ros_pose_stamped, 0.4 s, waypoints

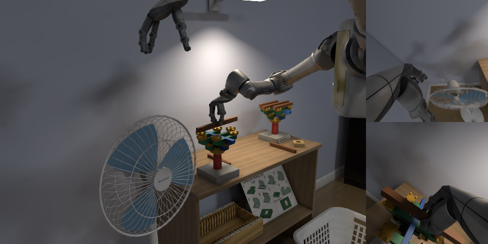R 587 -243 274, 0 0 -100, 85 -53 0, 13, tips 16 34 134, 25 63 136, 7 63 135, -11 46 60. L 600 271 629, 0 0 -100, -100 0 0, 104, tips 9 10 133, 25 -112 135, 6 -113 135, -11 -113 131. Base. Camera 272 1029 629, 35 -90 -26, -94 -35 -5
right_pose: {position: {x: 0.5870, y: -0.2432, z: 0.2738}, orientation: {x: 0.874, y: 0.486, z: -0.001, w: 0.002}}
right_gripper: {position: 0.0126}
right_thumb: {thumb_x: 0.0159, thumb_y: 0.0345, thumb_z: 0.1339}
right_index: {index_x: 0.0253, index_y: 0.0631, index_z: 0.1356}
right_middle: {middle_x: 0.0071, middle_y: 0.0634, middle_z: 0.1352}
right_ring: {ring_x: -0.0112, ring_y: 0.0464, ring_z: 0.0601}
left_pose: {position: {x: 0.6001, y: 0.2708, z: 0.6290}, orientation: {x: 0.707, y: -0.707, z: -0.001, w: 0.000}}
left_gripper: {position: 0.1037}
left_thumb: {thumb_x: 0.0088, thumb_y: 0.0099, thumb_z: 0.1331}
left_index: {index_x: 0.0249, index_y: -0.1125, index_z: 0.1348}
left_middle: {middle_x: 0.0065, middle_y: -0.1126, middle_z: 0.1353}
left_ring: {ring_x: -0.0113, ring_y: -0.1133, ring_z: 0.1313}
base: {forward: 0.0000, left: 0.0000, turn_left: 0.000}

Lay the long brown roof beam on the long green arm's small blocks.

right_pose: {position: {x: 0.5882, y: -0.2387, z: 0.2664}, orientation: {x: 0.879, y: 0.476, z: 0.001, w: -0.001}}
right_gripper: {position: 0.0004}
right_thumb: {thumb_x: 0.0177, thumb_y: 0.0554, thumb_z: 0.1261}
right_index: {index_x: 0.0234, index_y: 0.0518, index_z: 0.1315}
right_middle: {middle_x: 0.0058, middle_y: 0.0543, middle_z: 0.1303}
right_ring: {ring_x: -0.0112, ring_y: 0.0459, ring_z: 0.0603}
left_pose: {position: {x: 0.5999, y: 0.2706, z: 0.6291}, orientation: {x: 0.707, y: -0.707, z: -0.001, w: 0.001}}
